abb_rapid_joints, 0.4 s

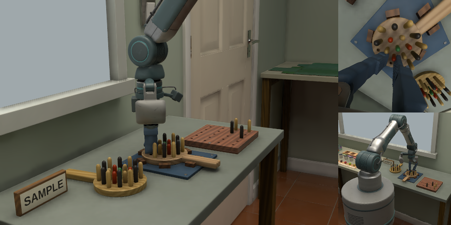R joints 6 60 83 1 38 -33, 660 -58 856, -1 2 -100, -44 90 2, 16. Torso joints 282. Base. Camera 235 839 1200, 37 -90 -25, -93 -38 -2
MoveAbsJ [5.6,59.6,82.6,1.5,38.0,-32.7], vmax, fine, tool0;
g_MoveTo 16.5;
Set_torso [281.9];
Set_base [0.0,0.0,0.0];

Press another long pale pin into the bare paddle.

MoveAbsJ [5.7,55.9,84.2,1.4,40.2,-32.8], vmax, fine, tool0;
Set_base [0.2,0.1,0.0];
